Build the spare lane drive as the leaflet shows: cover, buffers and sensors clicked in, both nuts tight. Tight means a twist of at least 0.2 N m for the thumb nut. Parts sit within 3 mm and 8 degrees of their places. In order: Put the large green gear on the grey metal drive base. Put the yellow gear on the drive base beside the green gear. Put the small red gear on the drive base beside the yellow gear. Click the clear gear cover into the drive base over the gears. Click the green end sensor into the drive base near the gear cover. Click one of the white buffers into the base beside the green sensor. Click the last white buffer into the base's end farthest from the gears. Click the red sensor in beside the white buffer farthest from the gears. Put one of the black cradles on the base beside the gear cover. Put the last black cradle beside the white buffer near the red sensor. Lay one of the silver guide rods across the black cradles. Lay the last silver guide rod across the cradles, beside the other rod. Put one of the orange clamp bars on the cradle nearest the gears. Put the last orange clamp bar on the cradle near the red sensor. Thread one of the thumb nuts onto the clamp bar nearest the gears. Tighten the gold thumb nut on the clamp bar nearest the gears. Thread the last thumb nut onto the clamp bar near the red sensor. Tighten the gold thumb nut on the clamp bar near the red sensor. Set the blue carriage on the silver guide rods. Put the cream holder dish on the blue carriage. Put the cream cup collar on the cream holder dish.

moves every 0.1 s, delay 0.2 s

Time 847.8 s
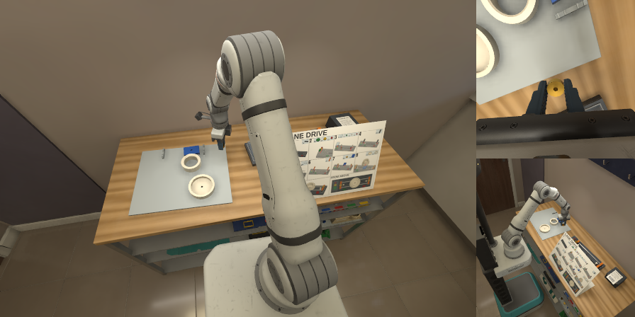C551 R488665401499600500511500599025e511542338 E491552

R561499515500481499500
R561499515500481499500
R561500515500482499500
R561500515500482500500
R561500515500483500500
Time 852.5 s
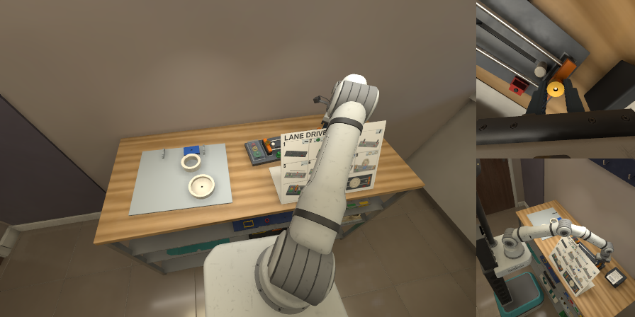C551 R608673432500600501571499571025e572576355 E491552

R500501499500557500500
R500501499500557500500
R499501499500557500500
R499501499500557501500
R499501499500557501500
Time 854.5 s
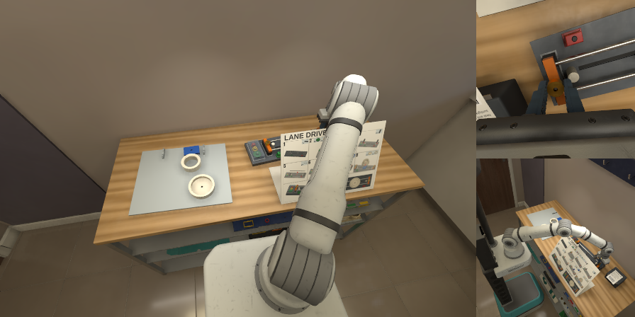C551 R608673432500600500401500510024e572576355 E491552

hold
R499501500500500500510
R499501500500500500508
hold
hold
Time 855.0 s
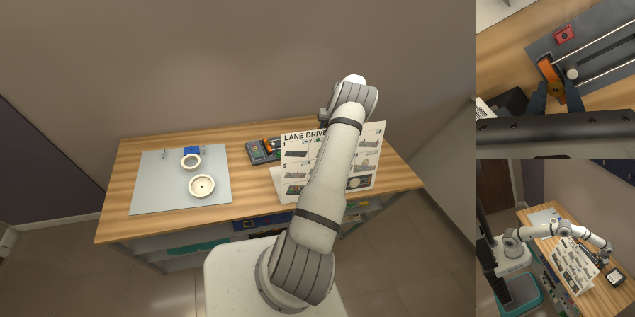C551 R608674432500600500401500515033e572576355 E491552

R501499500500488500500
R501499500500466500500
R500500500500450501500
R500500499500445501500
R500500499500444500500
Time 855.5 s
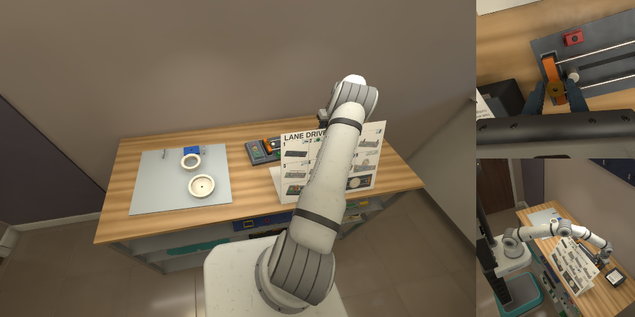C551 R608674432500600500403500474032e572576355 E491552

R500499500500444500500
R499499500500444500500
R500500500500444500500
R500500500500443500500
R500500500500443500500
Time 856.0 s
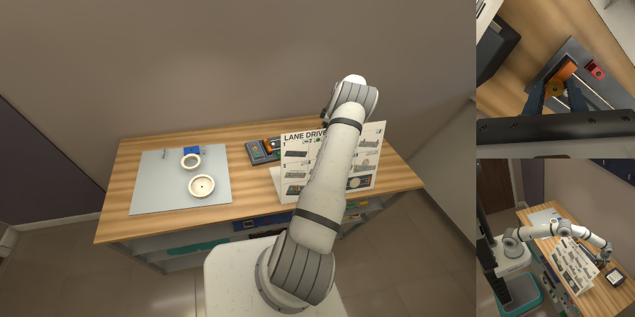C551 R608674432500600500471500404032e572576355 E491552

R500500500500444500500
R500499500500444500500
R500499500500444500500
R500500500500444500500
R500500499500444500500
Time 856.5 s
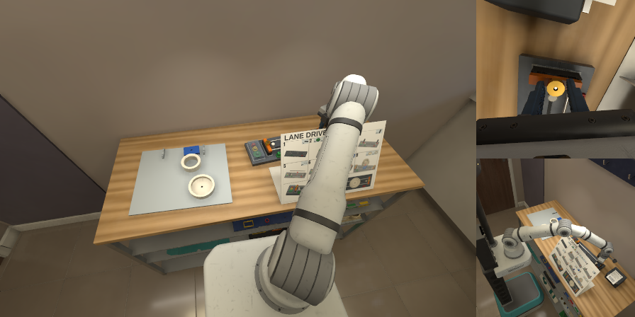C551 R608674432500600501566500425032e572576355 E491552

R501500499500444500500
R501499500500444500500
R500500500500444500500
R499500500500443500500
R499500500500443499500
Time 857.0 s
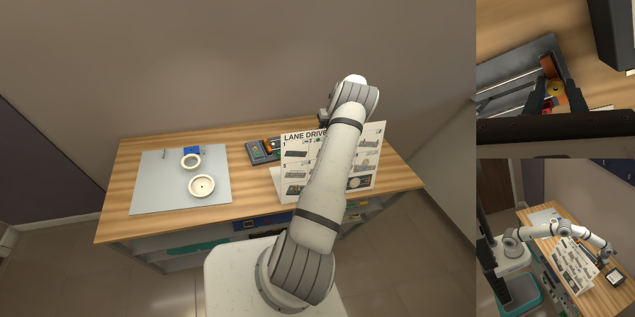C551 R608674432500600501599500517032e572576355 E491552

R500499500500444499500
R500499500500444500500
R501500500500444500500
R500500500500444500500
R500500500500444500500
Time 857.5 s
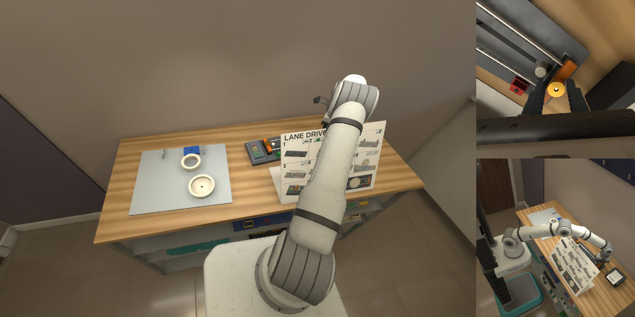C551 R608674432500600501537499593032e572576355 E491552

R500500500500444500500
R500500499500444500500
R500499499500443500500
R500499500500456500500
R500500500500478500500
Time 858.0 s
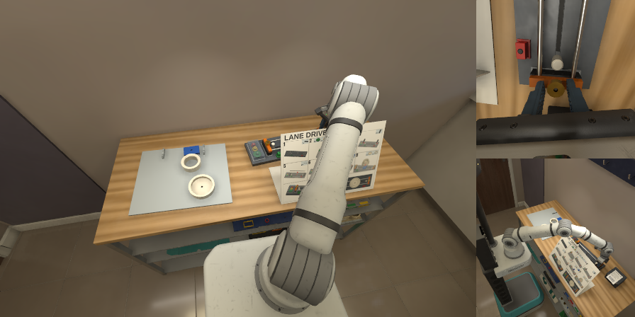C551 R608674432500600501440499580032e572576355 E491552

R500500500500494500500
hold
R500499500500500500481
hold
hold
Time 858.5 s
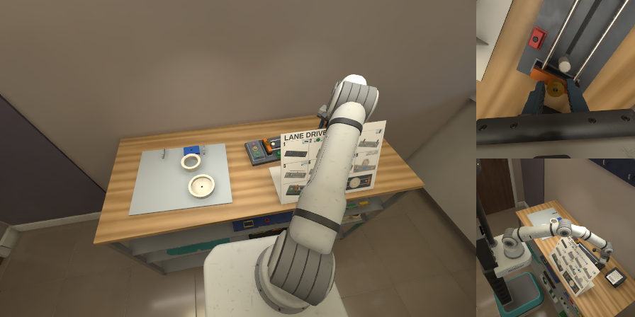C551 R608674432500600500426499567030e572576355 E491552

hold
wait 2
R500500500500523500500
R500500500500545500500
R500500500500555500500
R500500500500556500500
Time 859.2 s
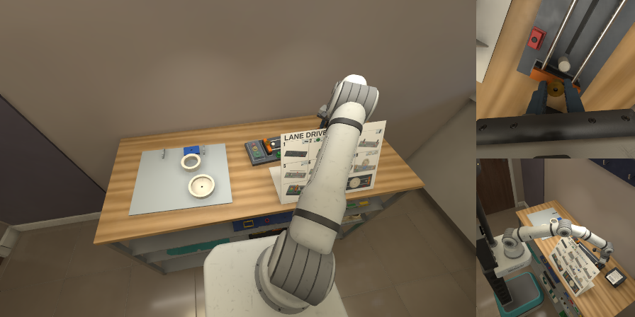C551 R608674432500600500441499581025e572576355 E491552

R500500500500557500500
R500500499500557500500
R500500499500556500500
R500500499500556500500
R500500499500556500500
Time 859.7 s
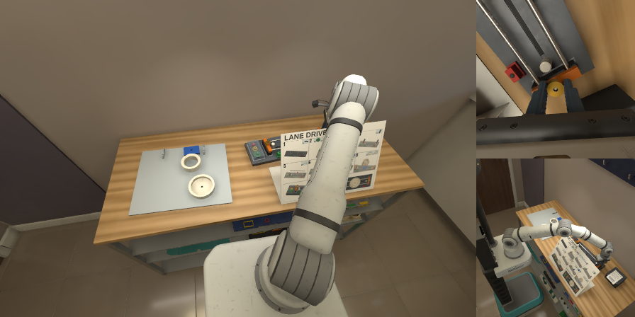C551 R608674432500600501538500592025e572576355 E491552

R500500499500556500500
R500500499500557500500
R500500499499557500500
R499500499499556500500
R499500499500556500500
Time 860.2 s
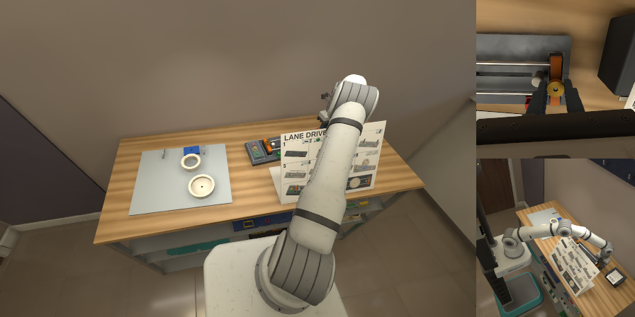C551 R608674432500600501599500516025e572576355 E491552

R499500499500556500500
R499500499500556500500
R499500499500557500500
R499500499500557500500
R499500499500556500500
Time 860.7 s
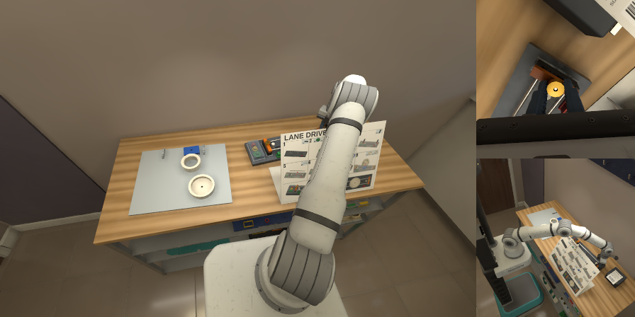C551 R608674432500600501566500425025e572576355 E491552

R499500499500556501500
R499500499500556501500
R499500499500556500500
R499500499500556500500
R499500499500557500500
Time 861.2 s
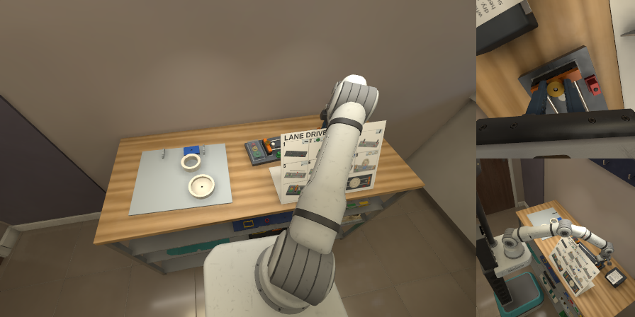C551 R608674432500600501470500404025e572576355 E491552

R499500500500557500500
R499500500500556500500
R499499500500556500500
R499499500500553500500
R499499500500534500500
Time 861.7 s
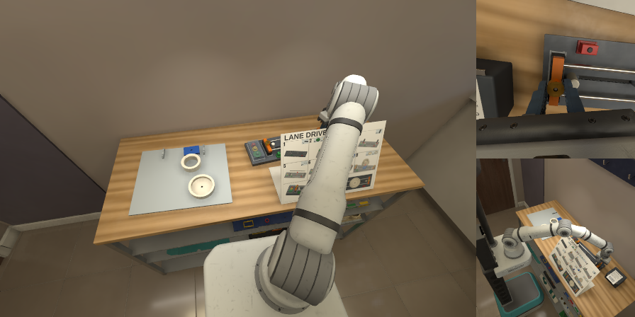C551 R608674432500600500403500475025e572576355 E491552

R499499500500513500500
hold
hold
R499499500500500500510
R499499500500500500508
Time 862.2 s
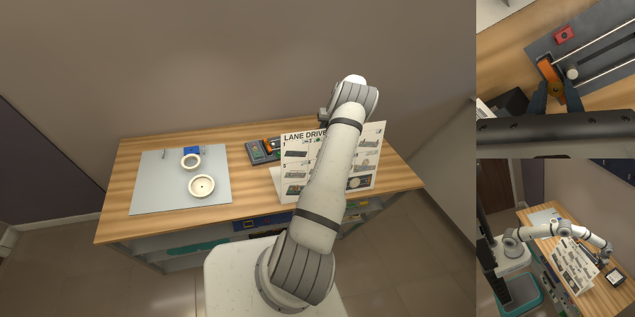C551 R608674432500600500401500516025e572576355 E491552

hold
R500499500500499500500
R501500500500495500500
R501500499500477500500
R500500499500457500500
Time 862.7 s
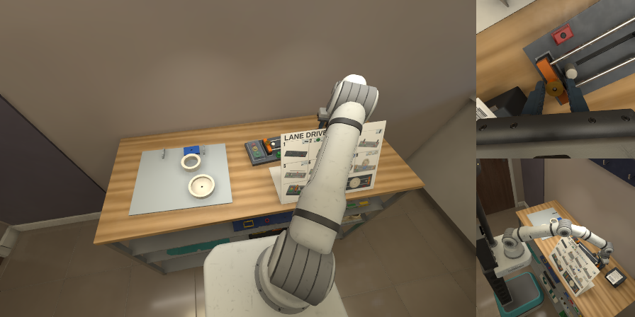C551 R608674432500600500401500514033e572576355 E491552

R500499500500446500500
R500500500500444500500
R500500500500444500500
R500500500500443500500
R500499500500443500500
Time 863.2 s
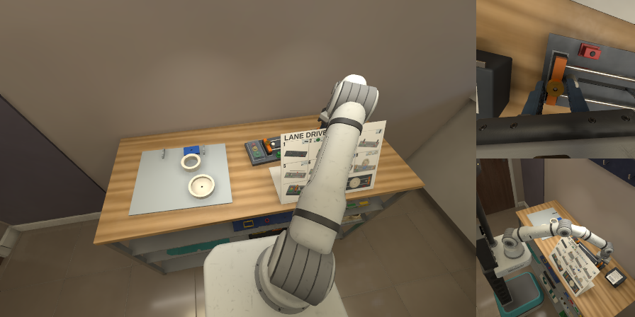C551 R608674432500600500428500431033e572576355 E491552

R500500500500444501500
R500500500500444501500
R500500499500444500500
R500499499500444500500
R499499500500444500500
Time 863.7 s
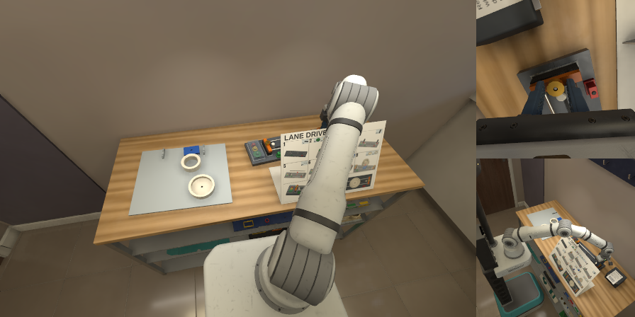C551 R608674432499600500521501402033e572576355 E491552

R500500500500443500500
R500500500500443500500
R500500500500444500500
R500500500500444500500
R500500500500444500500
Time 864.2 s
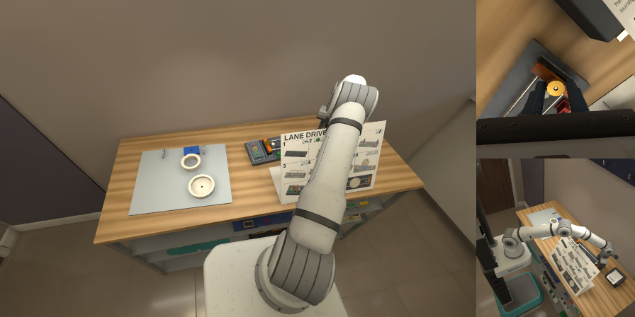C551 R608674432500600500594501467033e572576355 E491552

R500499500500444500500
R500499499500444500500
R500500500500443500500
R500500500500443500500
R500500500500444500500
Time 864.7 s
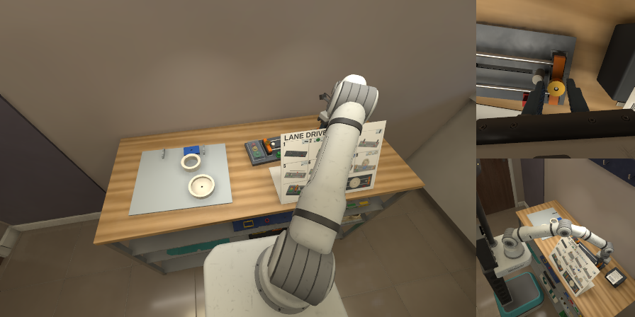C551 R608674432500600500577500563033e572576355 E491552

R500499500501444500500
R500499500501444500500
R500500499500444500500
R500500500500444500500
R500500500500444500500
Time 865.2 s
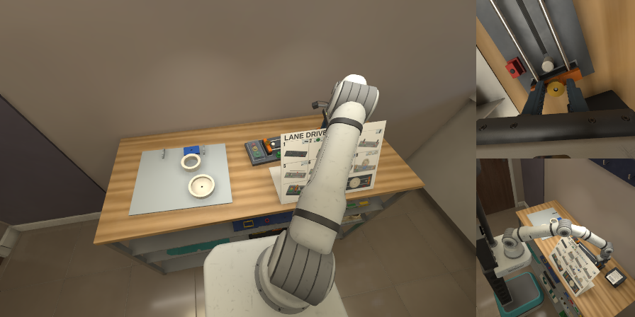C551 R608674432500600501487499599033e572576355 E491552

R500500500500447500500
R500500499500466500500
R500500500500487500500
hold
R500499500500500500481
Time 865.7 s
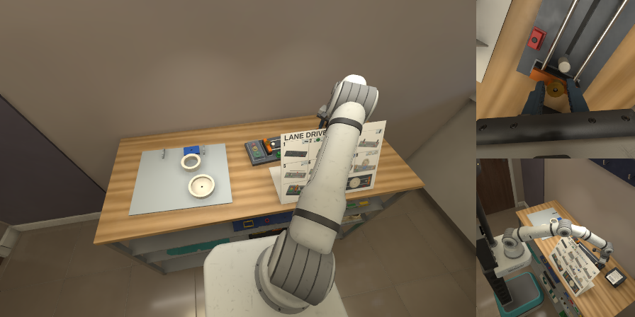C551 R608674432500600500425500567033e572576355 E491552

hold
hold
hold
hold
hold
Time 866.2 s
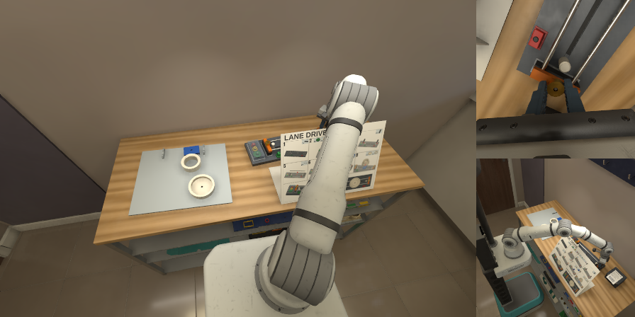C551 R608674432500600500425500567025e572576355 E491552

R500500500500523500500
R500500500500545500500
R500500500500555500500
R500500500500556500500
R500500500500557500500
R500500499500557499500
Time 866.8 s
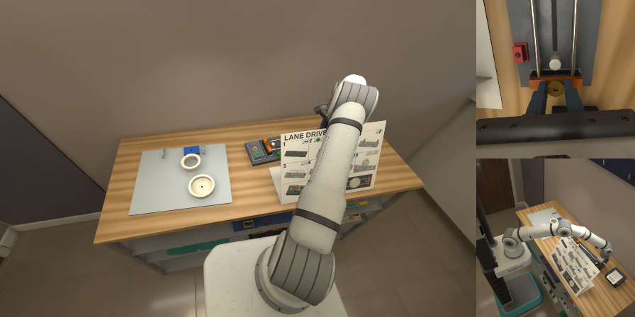C551 R608674432500600500487500599025e572576355 E491552

R500500499500556499500
R500500499500556500500
R500500499500556500500
R500500499500557500500
R500500499500557500500
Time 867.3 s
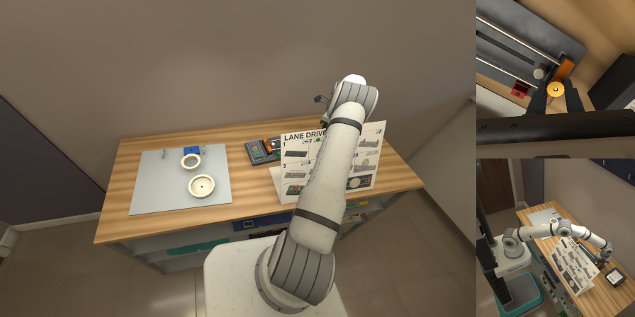C551 R608674432500600500578500563025e572576355 E491552

R500500499500556500500
R500500499500556500500
R499500499500556500500
R499500499500556500500
R499500499500556500500
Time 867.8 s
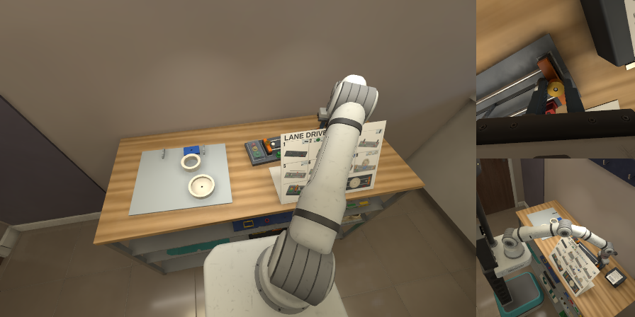C551 R608674432500600500594500466025e572576355 E491552

R499500499500557500500
R499500499500557500500
R499500499500556500500
R499499499500556500500
R499499499500556500500
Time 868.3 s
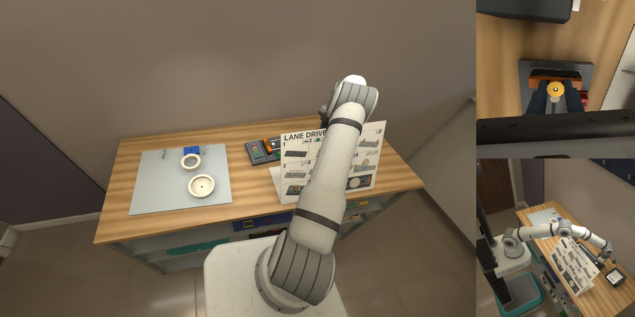C551 R608674432500600500521500402025e572576355 E491552

R499499499500556500500
R499499499500557500500
R499499500500557500500
R499499500500556500500
R499499500500556500500
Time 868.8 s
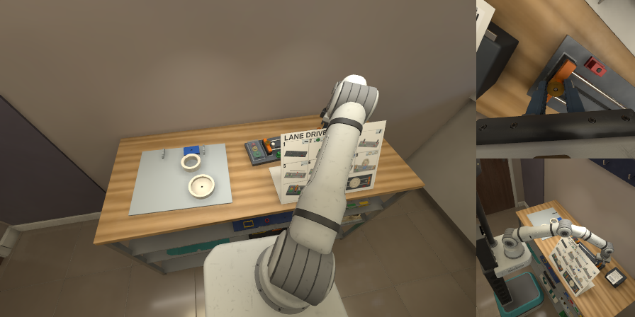C551 R608674432500600500427500431025e572576355 E491552

R499499500500556500500
R499499500500553500500
R499499500500534500500
R499499500500513500500
hold
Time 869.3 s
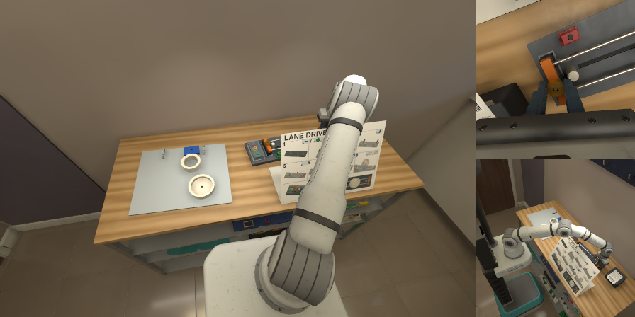C551 R608674432499600500401499513025e572576355 E491552

hold
R499499500500500500510
R499499500500500500508
hold
hold
R501500500500496500500
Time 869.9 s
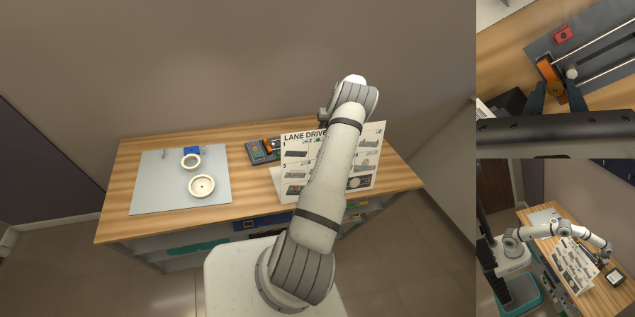C551 R608674432500600501401499515035e572576355 E491552

R501500500500478500500
R500500499500458500500
R500500499500447500500
R500499500500445500500
R500500500500445500500
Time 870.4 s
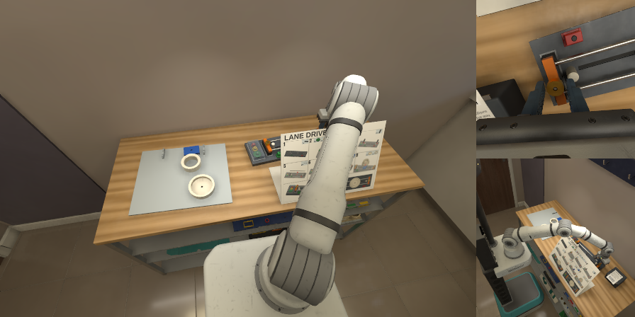C551 R608674432500600500403500475033e572576355 E491552

R500500500500445500500
R500500500500445500500
R500499500500445500500
R500500499500445501500
R500500499500445501500
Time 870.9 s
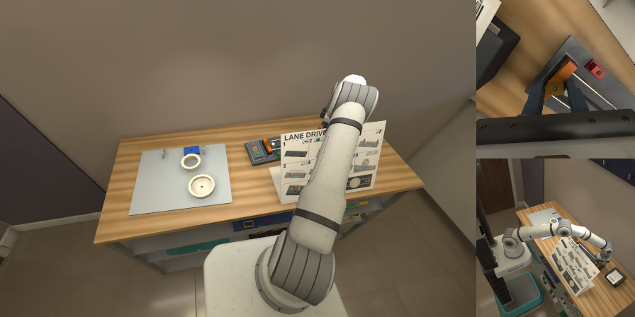C551 R608674432500600500468500405033e572576355 E491552

R500500500500445500500
R500499500500445500500
R500499500500445500500
R500500500500445500500
R500500500500445500500
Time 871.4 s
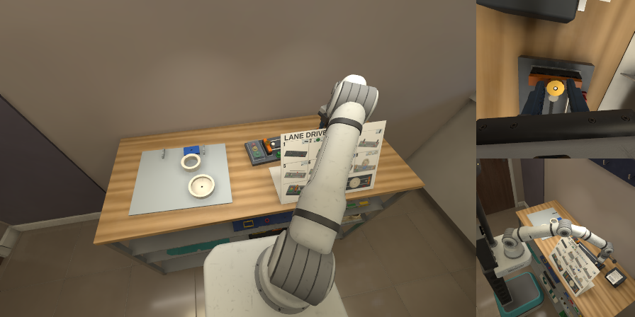C551 R608674432499600500562500422033e572576355 E491552

R500500500500445500500
R500500500500445500500
R500500499500445500500
R500499500500445500500
R500499500500449500500
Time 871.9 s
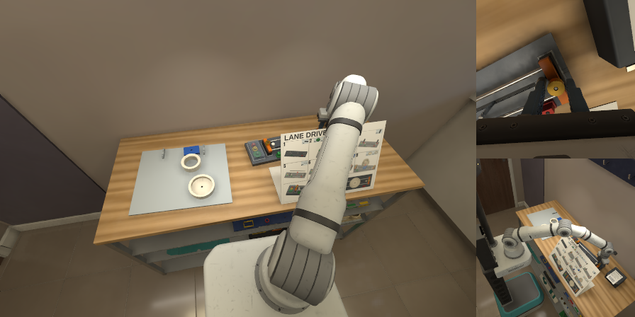C551 R608674432500600500600500510033e572576355 E491552

R500500500500467500500
hold
hold
R500499500500500500481
hold
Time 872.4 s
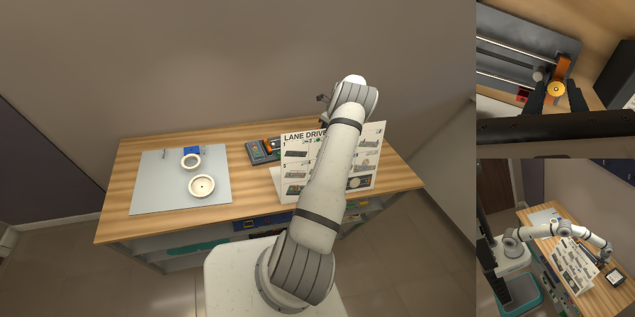C551 R608674432500600500577500564033e572576355 E491552

hold
R500500499
hold
hold
R500500499500521500500
R500500499500543500500
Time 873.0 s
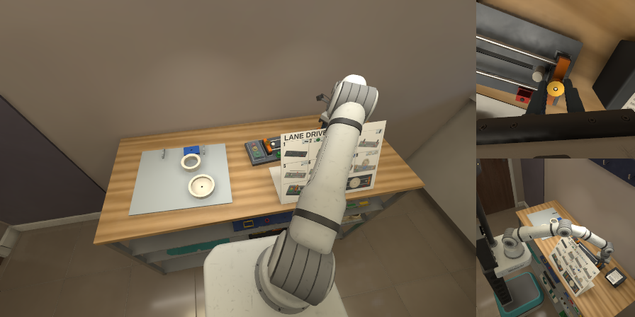C551 R608674432500600500577500564025e572576355 E491552

R500500499500553499500
R500500499500553499500
R500500499500553500500
R499500499500553500500
R499500499500554500500
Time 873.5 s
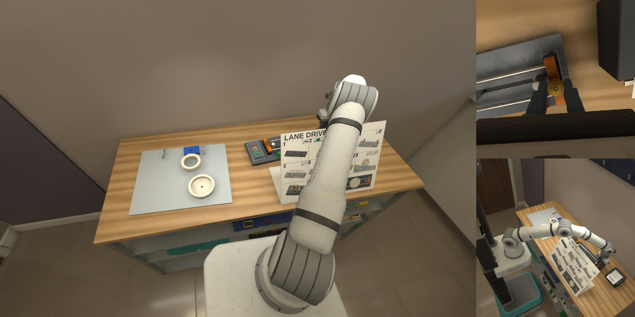C551 R608674432500600500600500492025e572576355 E491552

R499500499500554500500
R499500499500553500500
R499500499500553500500
R499500499500553500500
R500500500500553500500
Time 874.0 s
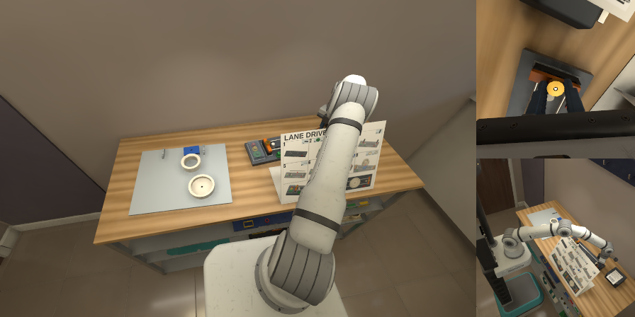C551 R608674432500600500551500414025e572576355 E491552

R500500499500553500500
R500500499500552500500
R500500499500544500500
R500500499500534500500
R500500499500529500500
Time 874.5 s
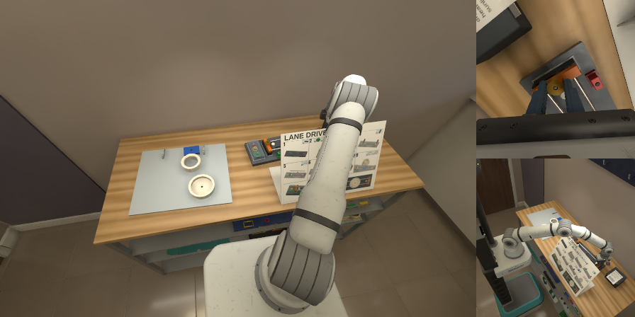C551 R608674432500600500461500408024e572576355 E491552

R500500499500527500500
R500500499500517500500
R500500499500507500500
hold
hold
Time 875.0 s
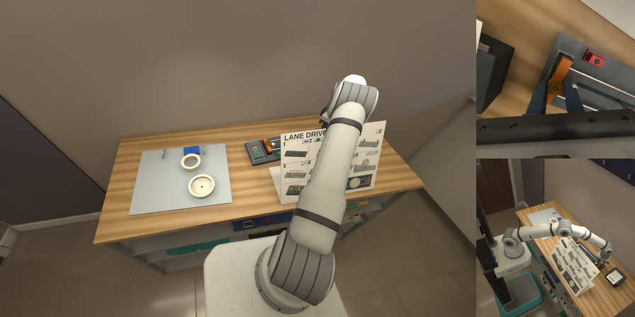C551 R608674432500600501428500431024e572576355 E491552

R500500499499501500510
R500500499499500500508
R500500499500500500500
hold
hold
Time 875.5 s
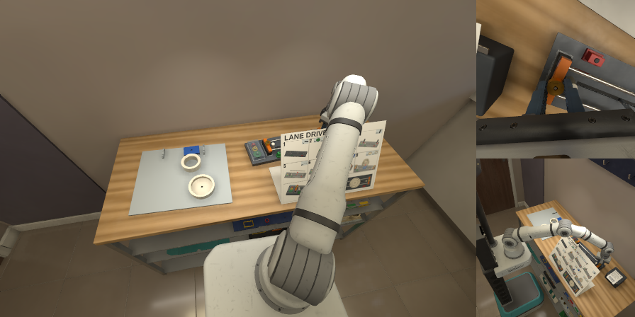C551 R608674432500600500427500432033e572576355 E491552

R500499500
hold
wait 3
R498488500
R492478499
R473479496500496500500
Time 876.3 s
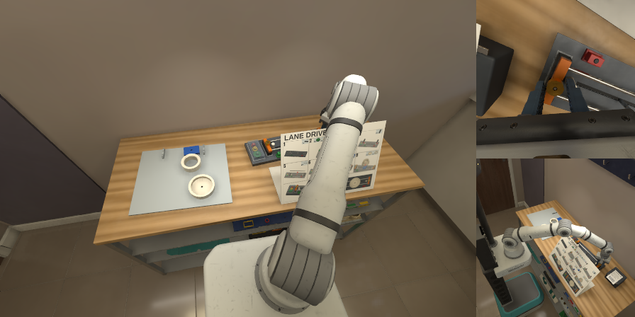C551 R608672432500600500427500432032e572575355 E491552

R453489493500492500540
R441496493500485500540
R438498492500480500540
R437500491499476501540
R437500491499473501539
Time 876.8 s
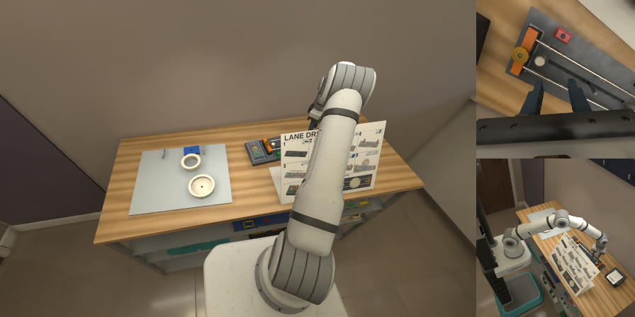C551 R585667429500600501442501419046e559561352 E491552

R437500492500470500500
R437500492500469500500
R437501492499467500500
R438501492499466501500
R439501492500465501500
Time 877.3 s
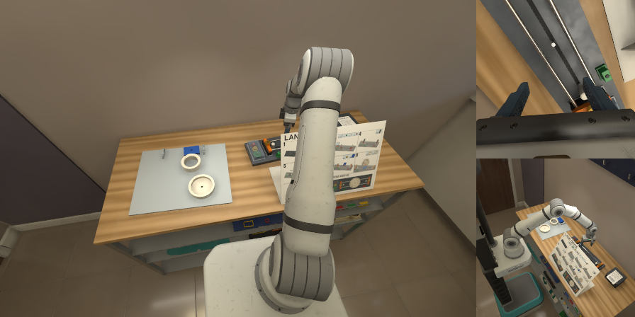C551 R551667424500600500492500400085e542553351 E491552

R441500492500465501500
R441500492500465500500
R441501492500466500500
R440501492500465500500
R440500492499465501500
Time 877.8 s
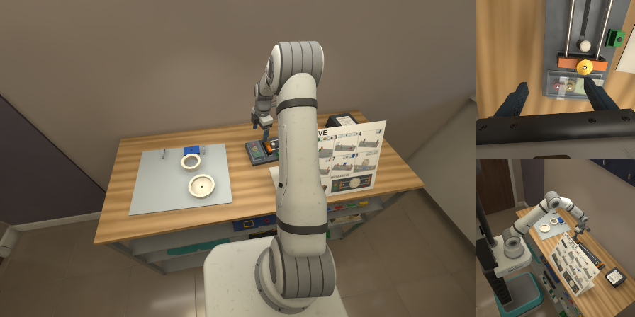C551 R520667420501600500553500415085e526550348 E491552

R440501492499465501500
R439501493500466500500
R438501492500467500500
R437500492500468501500
R437501492500470501500
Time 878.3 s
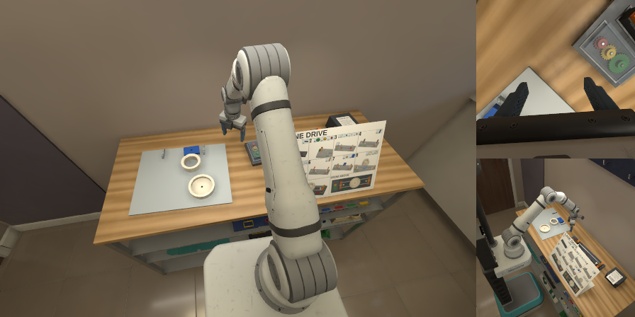C551 R488668416501600500593499463085e509552346 E491552

R438501492500472500500
R438501492500476500500
R440501492500479501500
R448506493500484501500
R458510494500489501500
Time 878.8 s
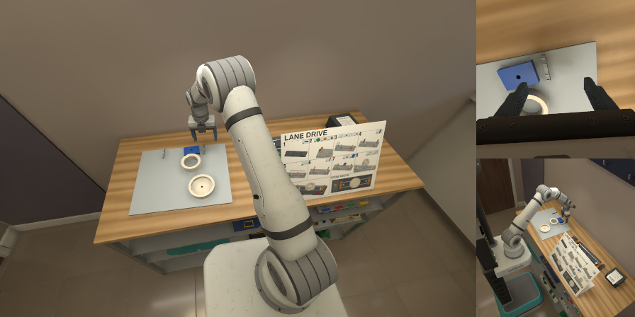C551 R455668412501600500599499510085e492558344 E491552

R472513497
R485514498
R495509499500500500500
hold
hold
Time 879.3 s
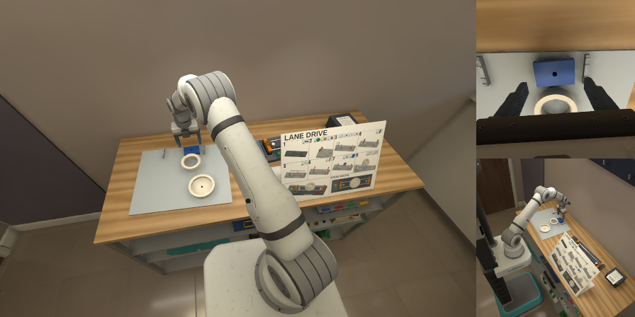C551 R442674410500600500598500520085e484565344 E491552

R500499500
R500501500
R500508501
R500516501
R499522501
R500524500
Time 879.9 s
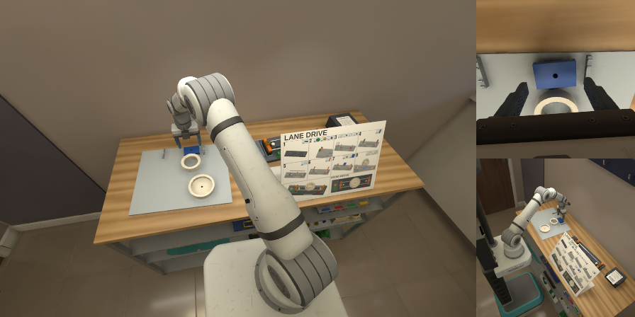C551 R442678410500600500598500520085e484567345 E491552

R500519500501500501500
R500513500
R500506500
hold
hold
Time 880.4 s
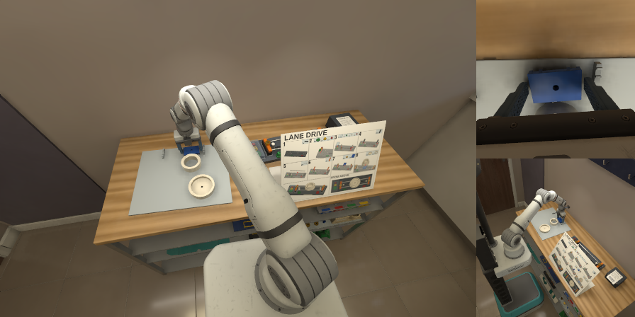C551 R442686410499600501598500520085e483572347 E491552

R501499499500500500479
hold
R500500500
hold
hold
